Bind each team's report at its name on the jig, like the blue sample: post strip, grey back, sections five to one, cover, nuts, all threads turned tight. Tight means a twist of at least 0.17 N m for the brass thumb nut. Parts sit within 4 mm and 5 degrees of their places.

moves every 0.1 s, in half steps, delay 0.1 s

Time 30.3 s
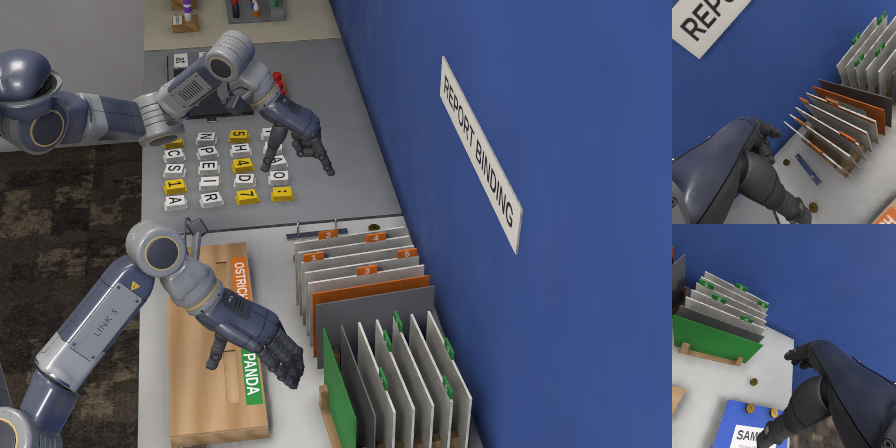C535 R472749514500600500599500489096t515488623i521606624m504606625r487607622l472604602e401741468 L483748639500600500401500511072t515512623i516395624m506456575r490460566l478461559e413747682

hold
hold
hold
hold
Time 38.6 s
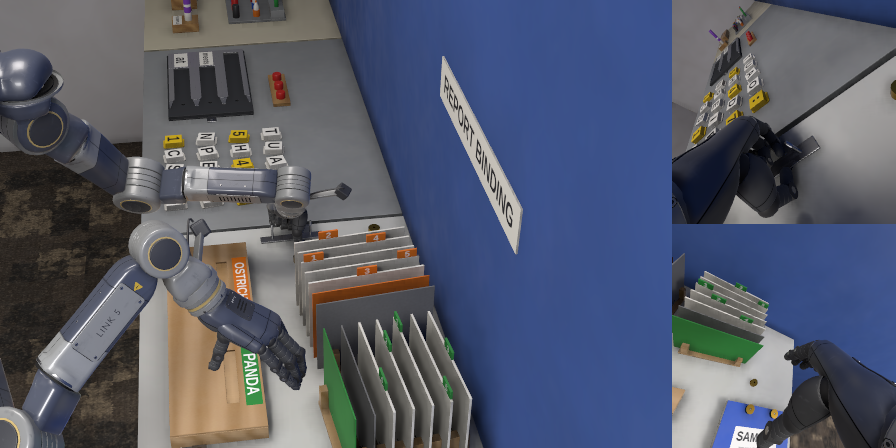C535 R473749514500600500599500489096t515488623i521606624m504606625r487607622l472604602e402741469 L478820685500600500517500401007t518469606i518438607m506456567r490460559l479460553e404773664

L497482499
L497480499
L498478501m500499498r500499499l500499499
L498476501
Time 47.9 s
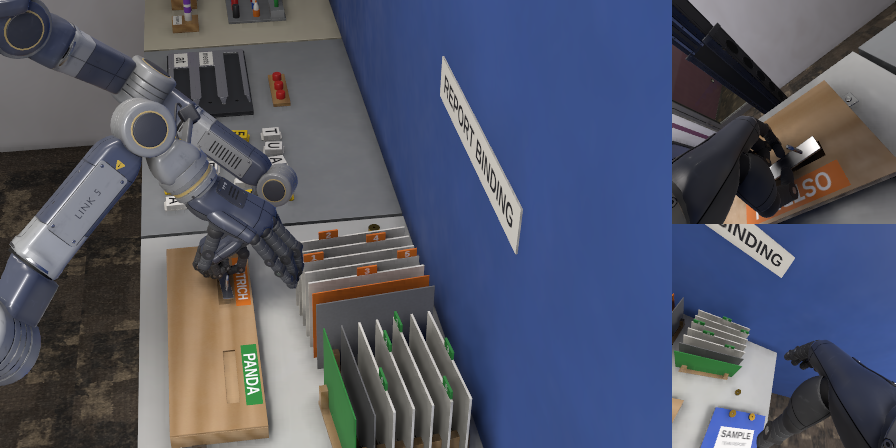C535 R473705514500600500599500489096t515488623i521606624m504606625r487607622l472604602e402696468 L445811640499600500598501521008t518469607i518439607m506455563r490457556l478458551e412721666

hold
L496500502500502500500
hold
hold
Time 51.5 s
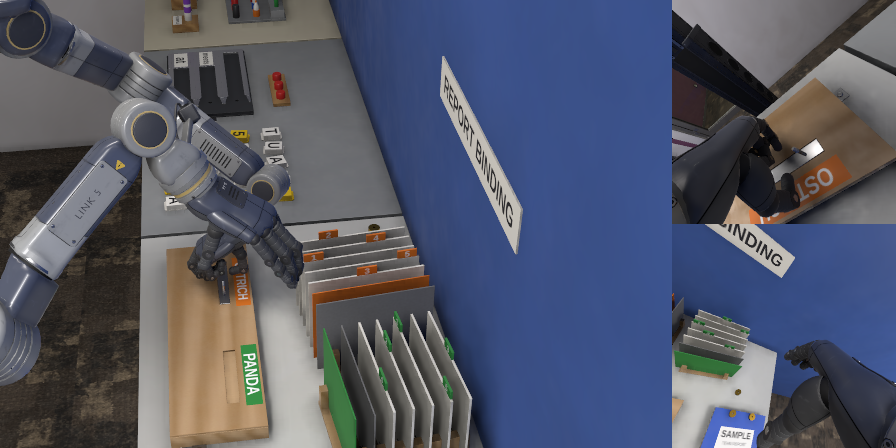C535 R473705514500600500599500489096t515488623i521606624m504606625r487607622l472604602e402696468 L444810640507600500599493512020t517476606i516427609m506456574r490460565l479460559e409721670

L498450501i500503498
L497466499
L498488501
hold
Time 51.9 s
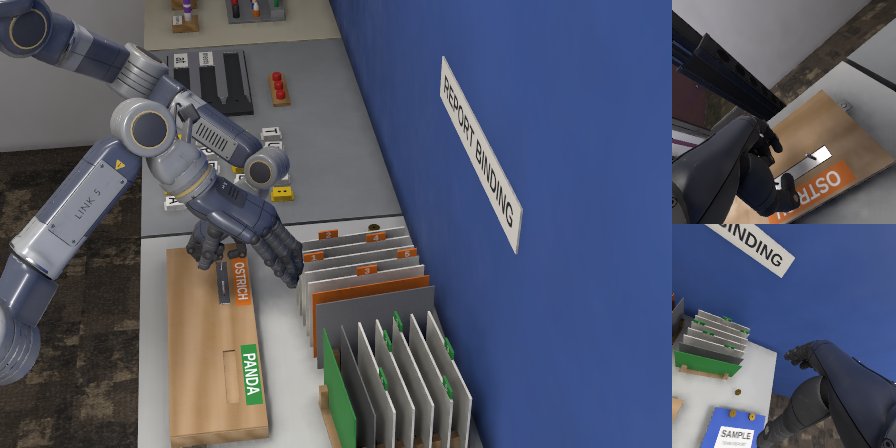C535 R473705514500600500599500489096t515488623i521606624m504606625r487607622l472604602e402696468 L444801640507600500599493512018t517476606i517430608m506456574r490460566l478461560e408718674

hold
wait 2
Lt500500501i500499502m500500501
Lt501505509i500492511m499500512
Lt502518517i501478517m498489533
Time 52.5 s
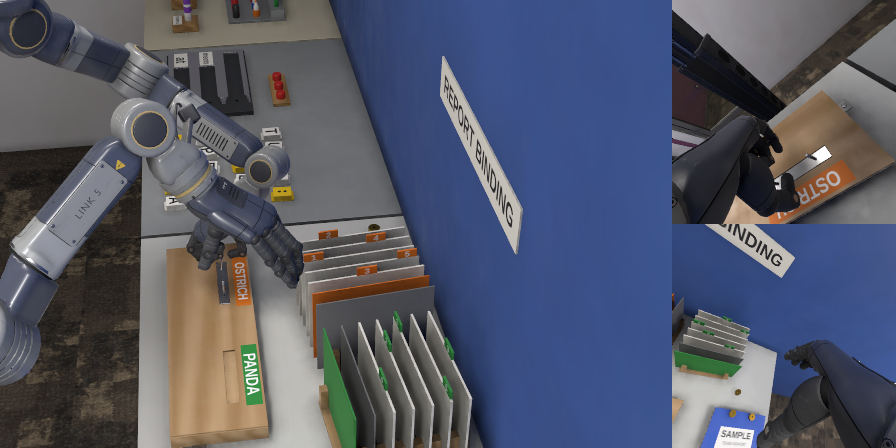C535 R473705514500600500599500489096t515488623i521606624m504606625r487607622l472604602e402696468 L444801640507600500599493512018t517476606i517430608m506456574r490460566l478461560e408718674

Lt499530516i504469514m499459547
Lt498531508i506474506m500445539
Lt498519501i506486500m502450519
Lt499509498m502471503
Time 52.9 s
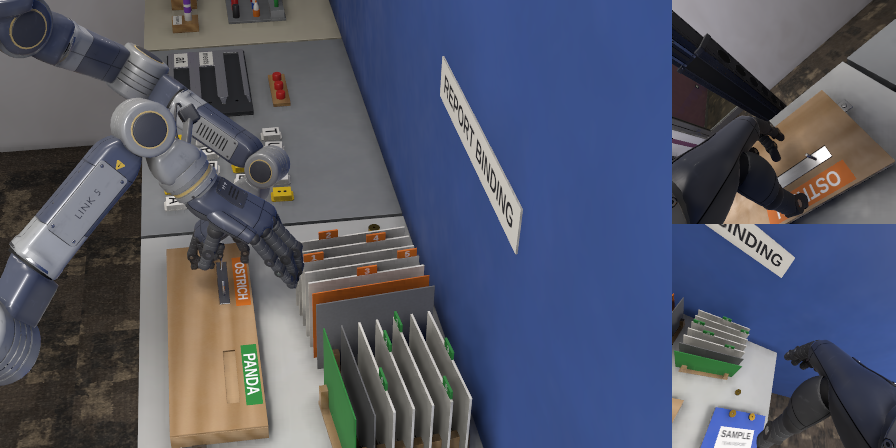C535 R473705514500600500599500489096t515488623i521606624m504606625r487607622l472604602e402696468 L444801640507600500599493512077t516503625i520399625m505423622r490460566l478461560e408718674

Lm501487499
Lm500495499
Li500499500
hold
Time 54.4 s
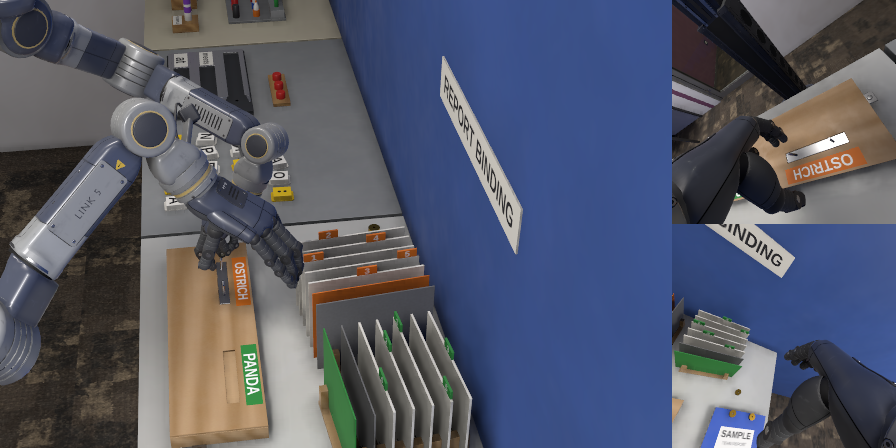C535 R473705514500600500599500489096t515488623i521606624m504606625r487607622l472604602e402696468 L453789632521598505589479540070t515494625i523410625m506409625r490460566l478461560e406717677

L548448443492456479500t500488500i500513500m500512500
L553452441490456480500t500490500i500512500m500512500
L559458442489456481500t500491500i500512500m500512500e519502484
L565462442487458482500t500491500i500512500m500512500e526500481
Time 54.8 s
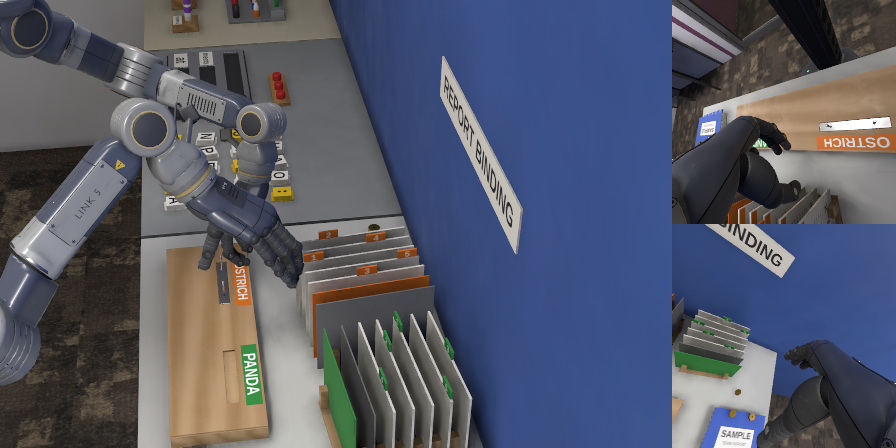C535 R473705514500600500599500489096t515488623i521606624m504606625r487607622l472604602e402696468 L465777620534594509566469568040t515480624i524426625m506424625r490460566l478461560e406719675

L570464444486458485500t500491500i500510500m500512500e530500474
L574468446485460487500t500491500i500505500m500505500e533498468
L578472446485460487500t500497500i500503500m500505500e536496465
L584478448483460488500t500497500m500502500e539496461
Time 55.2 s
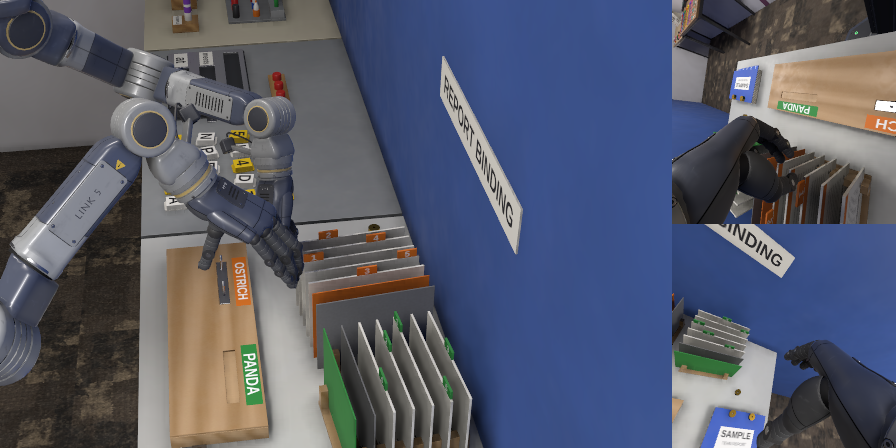C535 R473705514500600500599500489096t515488623i521606624m504606625r487607622l472604602e402696468 L481769608541591512538472588017t515470624i524439625m506438625r490460566l478461560e413718670

L587484451482462491500t501498499i499503499m500503499e541494456
L587490455481462494500t501493498i499504499m500504498r500500498l501499498e543490450
L589496459480460496500t500498500i500501500m500501500r501500500l501500500e542488449
L583508464479460502500t500496499i500502500m500502500r500500499l501500499e540488445
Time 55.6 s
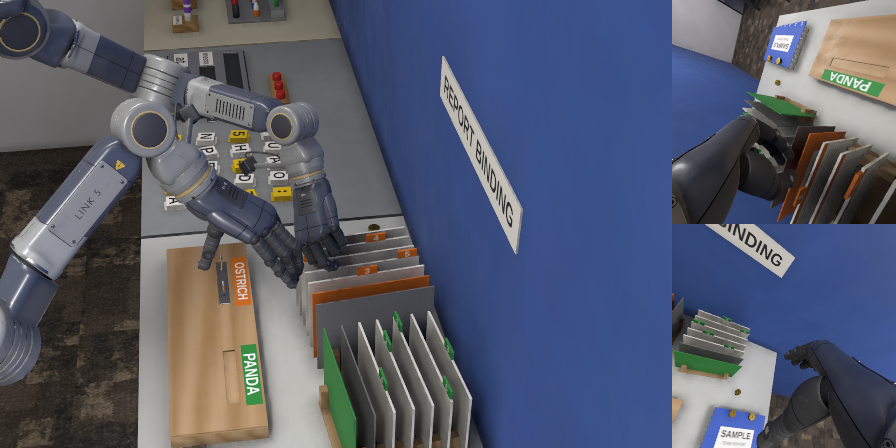C535 R473705514500600500599500489096t515488623i521606624m504606625r487607622l472604602e402696468 L500766597542590512508483598010t515466624i523441625m506441625r490460566l478461559e421717660

L571518472478462506500t500494498i500503499m500503499r500500497l500500497
L547522486483470506500t500502501i500498501m500498501r500500501l500500501
L522524496487478506500i500497501m500497501r500500502
L504516500493488504500r500500502l500500502
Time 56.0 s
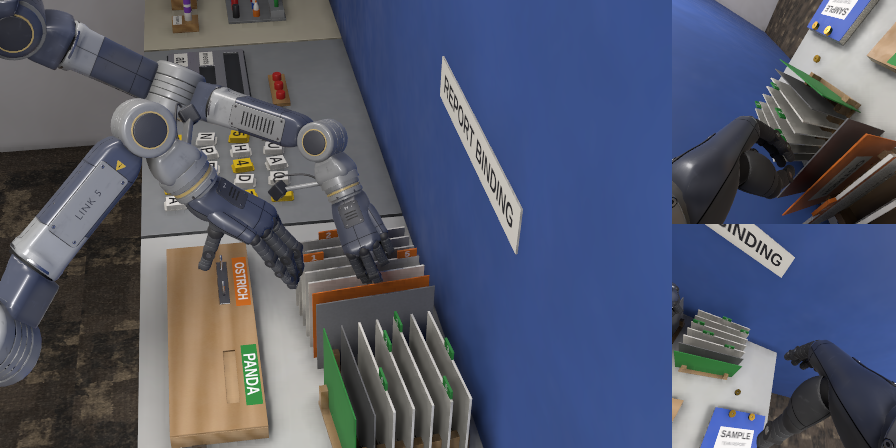C535 R473705513500600500599500489096t515488623i521606624m504606625r487607622l472604602e402696468 L516769590536593510481497598003t515461622i523444624m506443624r490460563l479461557e428715650

L498506501496496500500m500499500r500500501l500500501
hold
hold
hold
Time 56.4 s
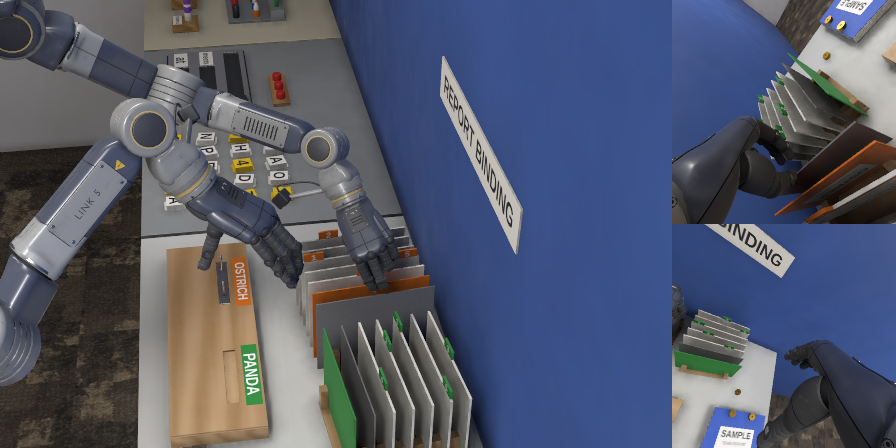C535 R473705514500600500599500489096t515488623i521606624m504606625r487607622l472604602e401696468 L517771590533594508476501597011t515466625i523440626m506440625r490460566l479461560e428716648

hold
L499512503
L500526504503500501500
L497532504
L499530503
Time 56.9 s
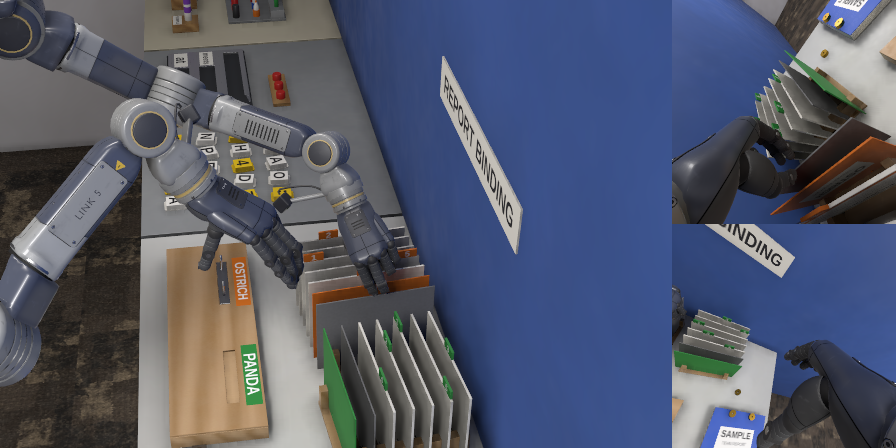C535 R473705514500600500599500489096t515488623i521606624m504606625r487607622l472604602e402696468 L517774590533594509476500597011t515466625i523440626m506440625r490460566l479461560e428716647

L496526502
L496520500
L496514502
L496508502
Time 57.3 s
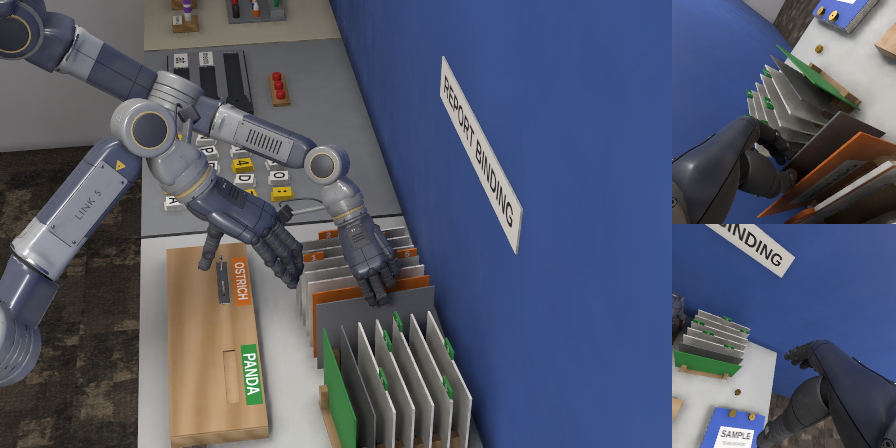C535 R473705513500600500599500489096t515488623i521606624m504606625r487607622l472604602e402696468 L517780590533594509476499597011t515466625i523440626m506440625r490460566l479461560e428717644

hold
hold
L498498501
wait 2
Lt500495500i500505500m500504500
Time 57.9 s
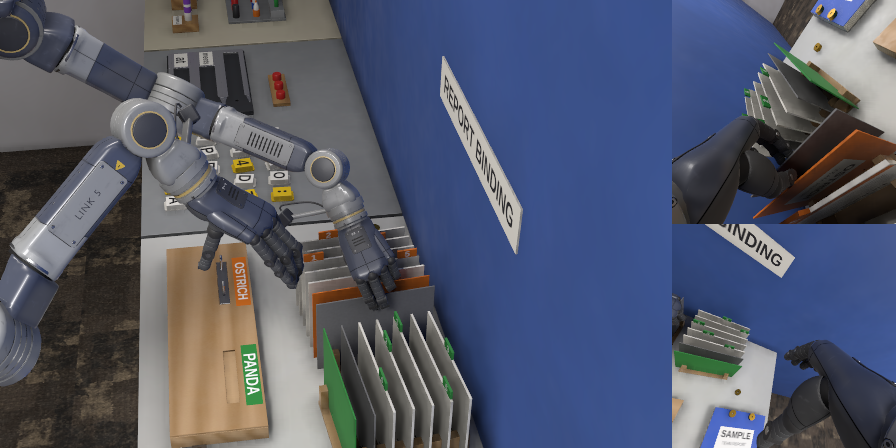C535 R473705514500600500599500489096t515488623i521606624m504606625r487607622l472604602e402696468 L517782590533594509476499597011t515466625i523440626m506440625r490460566l479461560e428717644

Lt500494500i500506500m500505500
Lt500494500i500506500m500505500
Lt500494500i500506500m500505500
Li500503500m500505500
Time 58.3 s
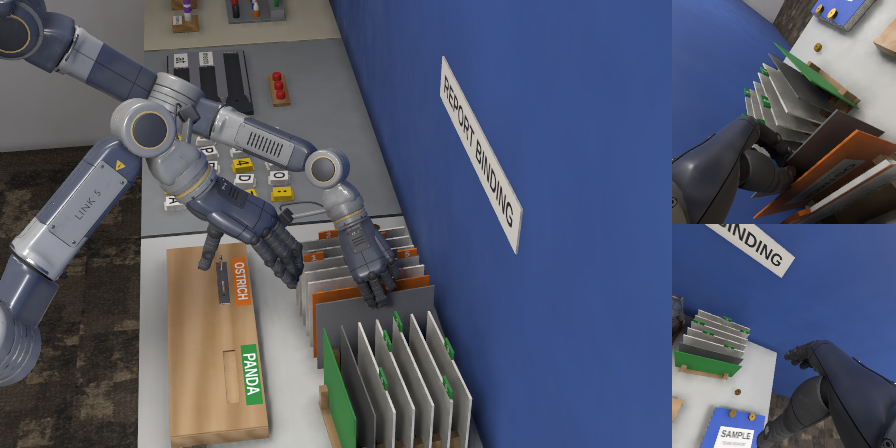C535 R473705514500600500599500489096t515488623i521606624m504606625r487607622l472604602e402696468 L517782590533594509476499597001t515461625i524445626m506445625r490460566l479461560e428717644

Lt500495498i500503498m500501499
L496498502t501490496i499505497m500502498r500500498l500500498
Lt501485494i498507497m499504497r500500497l501500497
L496496502
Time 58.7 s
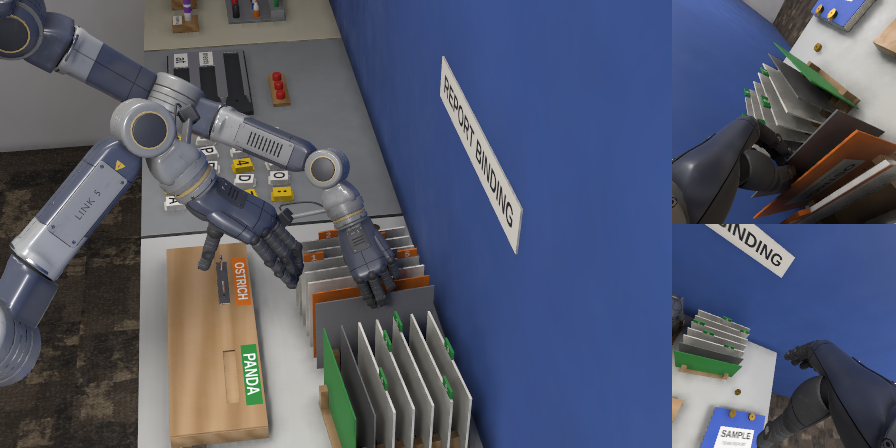C535 R473705513500600500599500489096t515488623i521606624m504606625r487607622l472604602e402696468 L517782590533594509476499597000t515460624i524446626m506446625r490460565l479461559e428717644

L496492502i498509497m499506497r500500497l501499497
L496486500m500506497r500500497
L496474500t502487495l500500498
L496464502r500500497l500500498
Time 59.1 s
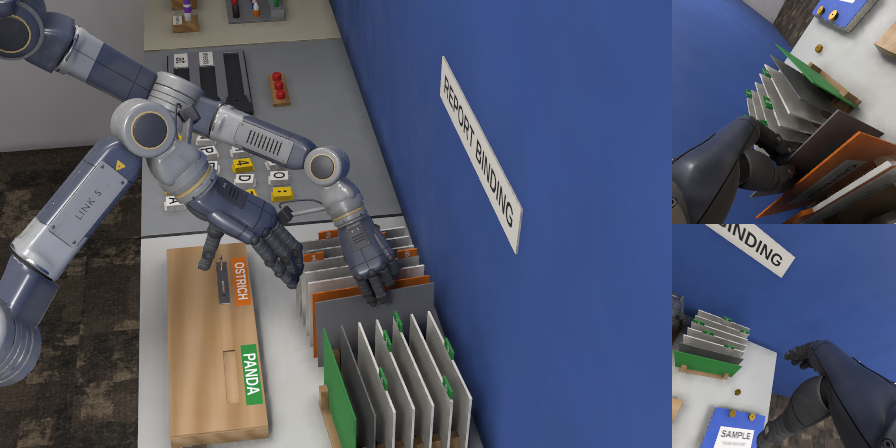C535 R473705514500600500599500489096t515488623i521606624m504606625r487607622l472604602e402696468 L517780590533594509476499597000t515459624i524447626m506446625r491460561l479460555e428717644

L498452501
L498440501t501486495r499500497l500499498e511478517
L496428502e512474521
L496420500e513472518
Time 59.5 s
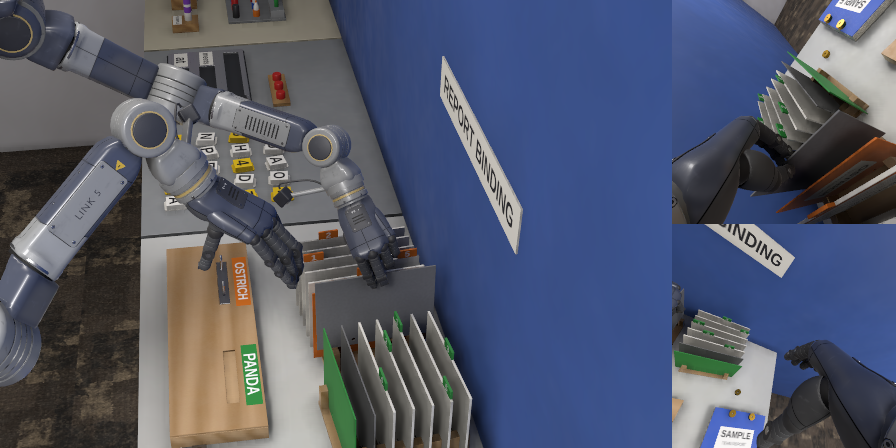C535 R473705513500600500599500489096t515488623i521606624m504606625r487607622l472604602e401696468 L517769590533594509476499597000t515459624i524447626m506446625r490460559l479460553e429715648

L497412499r500499498l500499498
L496408502498498501500
L491420504486486507500
L485438505471474514500t502486495r500498499
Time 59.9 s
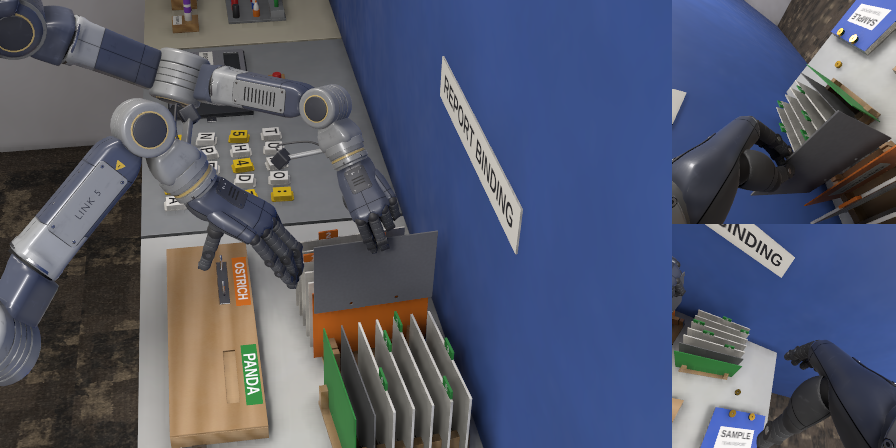C535 R473705513500600500599500489096t515488623i521606624m504606625r487607622l472604602e401696468 L517750590533594508474501597000t515459624i524447626m506446625r490459557l478459551e431709653

L474454510460466519500
L465466515457464521500e463532529
L457476517457464521500e454540529
L452482516455466522500e444548523
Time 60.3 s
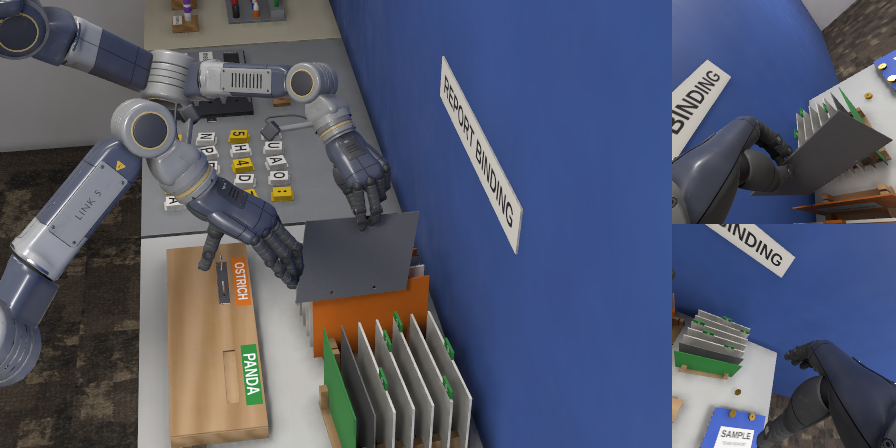C535 R473705514500600500599500489096t515488623i521606624m504606625r487607622l472604602e401696468 L511741592519597486449522583000t515459624i524447626m506446625r490458556l478459551e425713658

L449490518456466524500
L447498519456466524500
L445504520456468524500
L443506521456468524500
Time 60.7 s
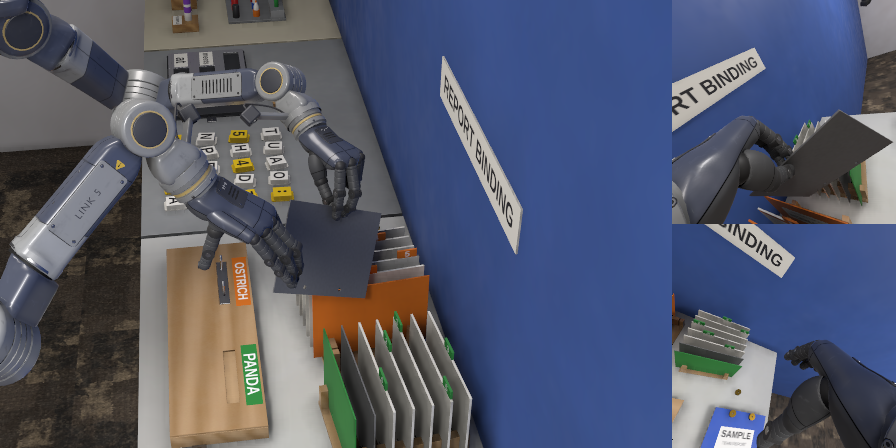C535 R473705514500600500599500489096t515488623i521606624m504606625r487607622l472604602e402696468 L499739595510590458425535557000t515459624i524447626m506446625r490458556l478459551e411725662

L442510522456468524500
L441514524456468524500
L440518523455470526500i497509496
L437520522455470526500
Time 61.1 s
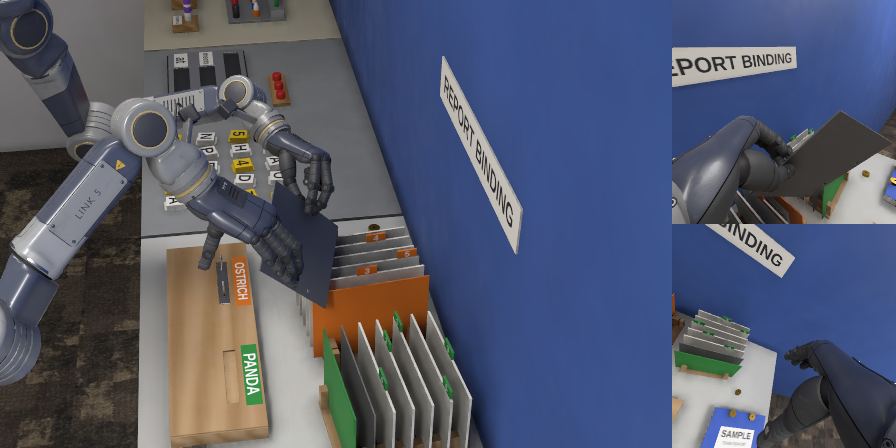C535 R473705514500600500599500489096t515488623i521606624m504606625r487607622l472604602e402696468 L489741598509575435411535528000t515459624i524447626m506446625r490458556l478459551e390739655

L436522524457470525500
L436526524457470525500
L435528523456470524500
L435530523456470524500
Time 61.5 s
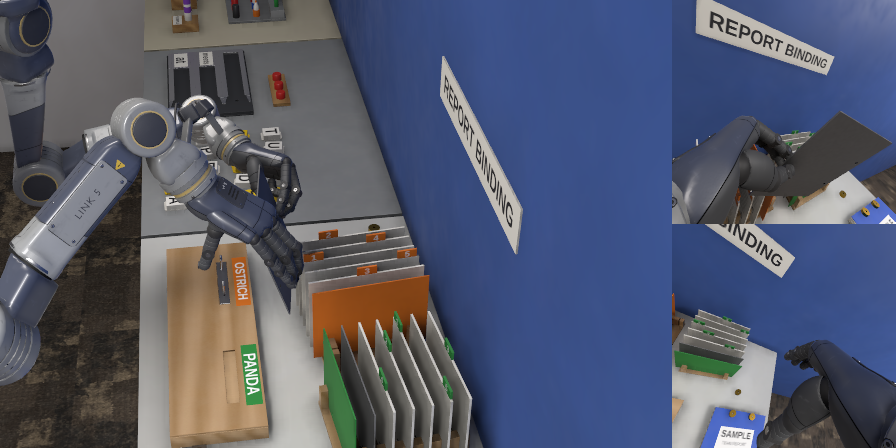C535 R473705514500600500599500489096t515488623i521606624m504606625r487607622l472604602e402696468 L474745603516548414402518492000t515459624i524447626m506446625r490458556l478459551e369746633

L434534525457472525500
L433536526457472525500e474466383
L433538526457472525500e485460396
L434538525457472525500
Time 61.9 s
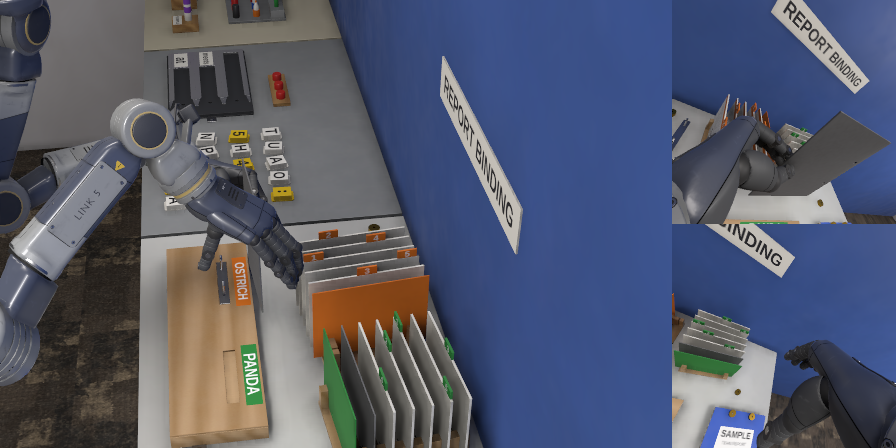C535 R473705513500600500599500489096t515488623i521606624m504606625r487607622l472604602e402696468 L460751609531522408406493467000t515459624i524447626m506446625r490458556l478459551e358741604

L433540526457472525500
L433542526457472525500
L433542526457472525500
L433544526457472525500
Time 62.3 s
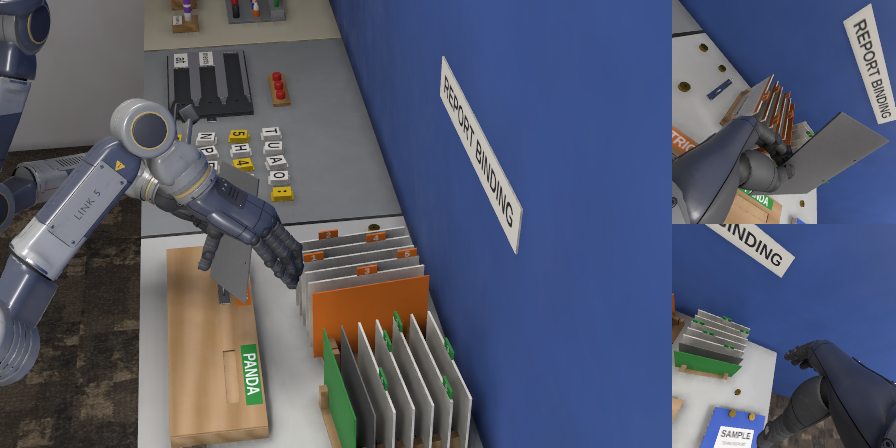C535 R473705513500600500599500489096t515488623i521606624m504606625r487607622l472604602e402696469 L447759614550500413420462454000t515459624i524447626m506446625r490458556l478459551e357732587

L435546527457472525500t503486495m500505498e516478468
L437546526457472525500
L437546526457472525500
L438546528459472525500
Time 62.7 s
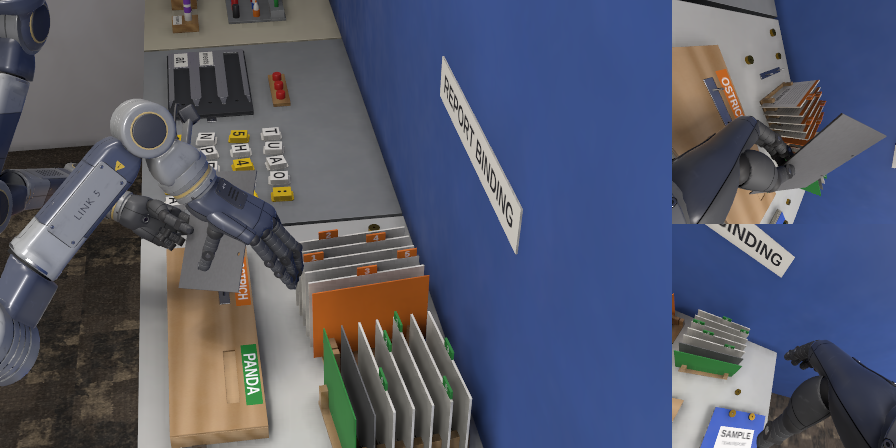C535 R473705513500600500599500489096t515488623i521606624m504606625r487607622l472604602e402696469 L434769620569486429441433455000t515459624i524447626m507446625r490458556l478459551e359726579

L440548527459472526500
L441548529458472527500
L444548527458472527500
L448550525460472528500e520502499
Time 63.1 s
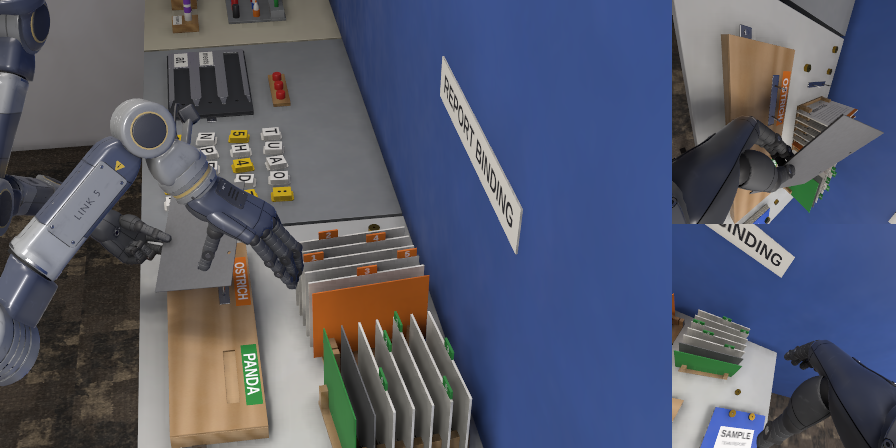C535 R473705513500600500599500489096t515488623i521606624m504606625r487607622l472604602e402696469 L422779627586482452465411470000t515459624i524447626m507446625r490458556l478459551e361725577

L454550525461472530500
L462546523463472529500
L475538517472478525500
L487526511480486519500e496500500
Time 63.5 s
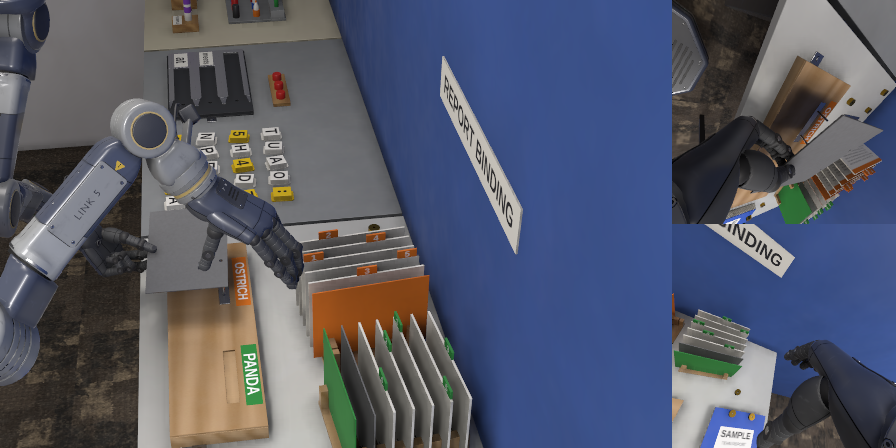C535 R473705513500600500599500489096t515488623i521606624m504606625r487607622l472604602e402696469 L413790633597492475490401493000t515460624i524447626m507446625r490458556l478459551e365725577

L496512506489494510500e489498501
hold
hold
hold
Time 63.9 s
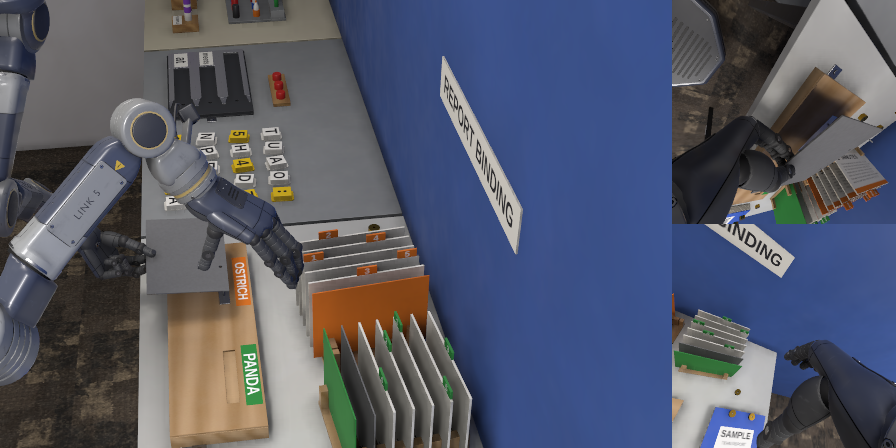C535 R473705513500600500599500489096t515488623i521606624m504606625r487607622l472604602e402696469 L412793634598497480497400499000t515460624i524447626m507446625r490458556l478459551e364725577

hold
hold
L501500502
hold
hold
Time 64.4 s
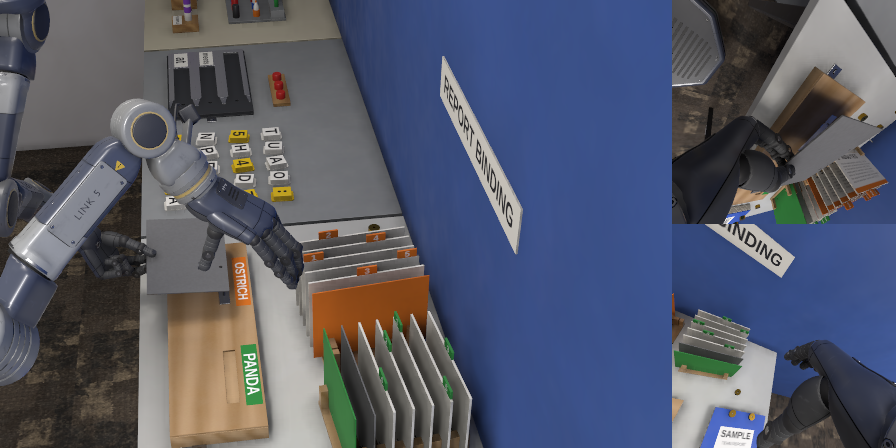C535 R473705513500600500599500489096t515488623i521606624m504606625r487607622l472604602e402696469 L413793634598497480497400499000t515460624i524447626m507446625r490458556l478459551e364725577

hold
L498506501495498503500
L498512501489498505500
L498514501487500506500
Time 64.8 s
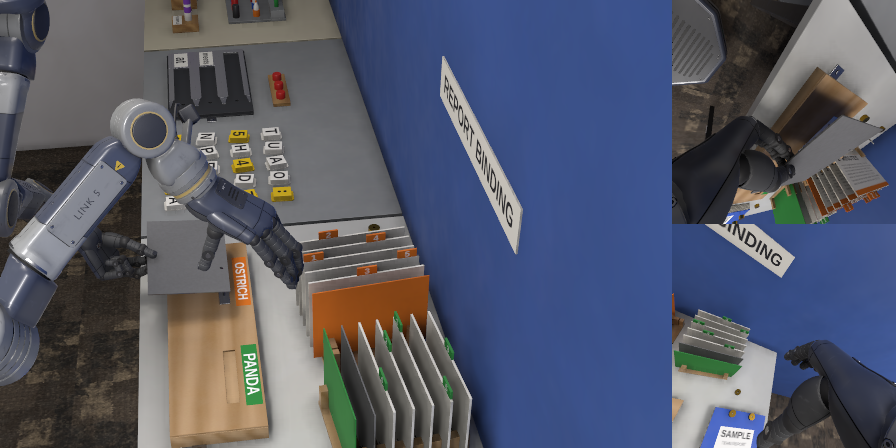C535 R473705513500600500599500489096t515488623i521606624m504606625r487607622l472604602e402696469 L413794634598498481498400501000t515460624i524447626m507446625r490458556l478459551e364725578

L499514498489500505500
L499514498493500504500
L498514501
L499512503
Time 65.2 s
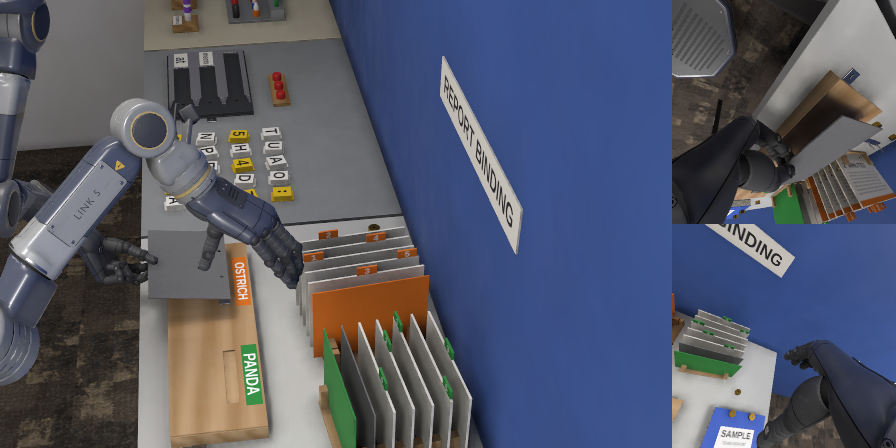C535 R473705513500600500599500489096t515488623i521606624m504606625r487607622l472604602e402696469 L413797633598500481502400508000t515460624i524447626m507446625r490458556l478459551e364727579

L498512501
L498508501
L498506501
L497506504
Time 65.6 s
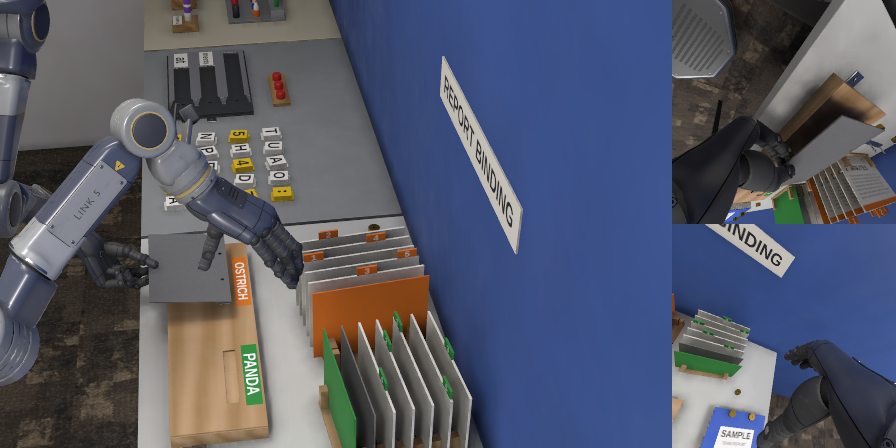C535 R473705513500600500599500489096t515488623i521606624m504606625r487607622l472604602e402696469 L413799633598500481501400508000t515460624i524447626m507446625r490458556l478459551e364728580

L498506505
L497514504
L498524501
L498528501
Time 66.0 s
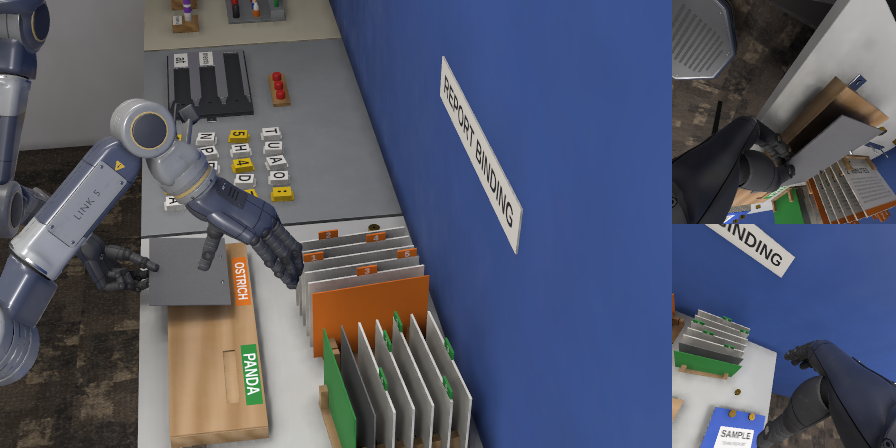C535 R473705513500600500599500489096t515488623i521606624m504606625r487607622l472604602e402696469 L413802633598500481501400508000t515460624i524447626m507446625r490458556l478459551e364728581

L498526501
L498516501
hold
Lt504486495i498508497
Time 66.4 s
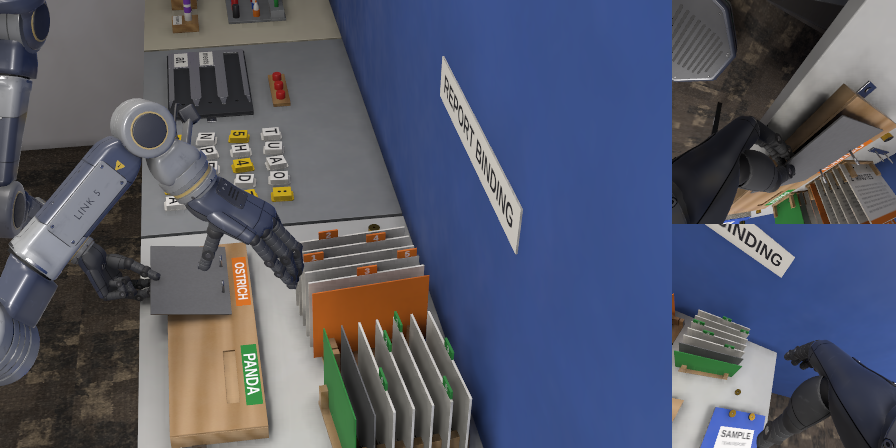C535 R473705513500600500599500489096t515488623i521606624m504606625r487607622l472604602e402696469 L413806633598500481501400508000t515460624i524447626m507446625r490458556l478459551e364730584

hold
Lt503489496i499506497m499504498
Lt500496499i499502499m500501499
L496500502t499501500i500499500m500499500
